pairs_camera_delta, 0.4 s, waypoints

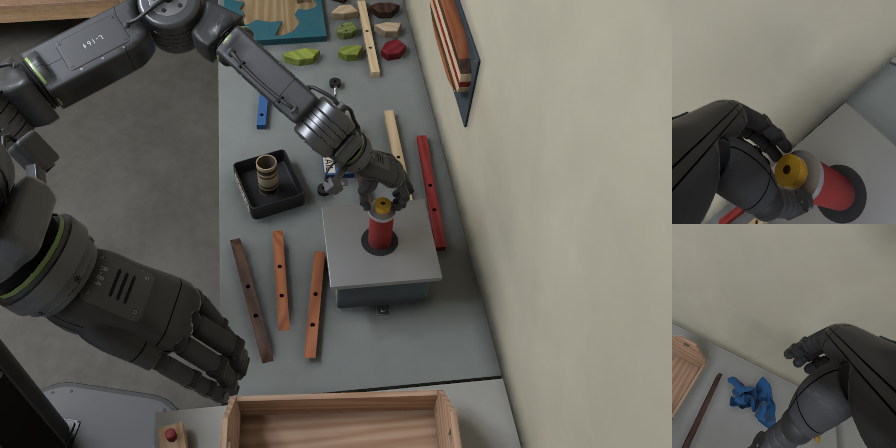R -122 93 528, -1 60 80, 99 12 -9, 81, tips 13 -10 103, 18 89 104, 3 90 105, -11 90 102, -24 88 86. L 78 -33 1188, -1 60 80, -100 5 -5, 38, tips 13 -14 105, 17 -65 105, 3 -64 105, -11 -64 102, -23 -66 92. Base. Camera 1147, 0 -60 -80

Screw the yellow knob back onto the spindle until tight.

R: position x=+0 y=+0 z=+0 rotation rx=+0.0 ry=+0.0 rz=+0.0 | L: position x=+1 y=+0 z=+0 rotation rx=+0.1 ry=-8.4 rz=-11.8 grip=+1 thumb thumb_x=+0 thumb_y=+0 thumb_z=+0 middle middle_x=+0 middle_y=+0 middle_z=+0 ring ring_x=+0 ring_y=+0 ring_z=+0 little little_x=+0 little_y=+0 little_z=+0 | base forward=+0 left=+0 turn_left=+0.0
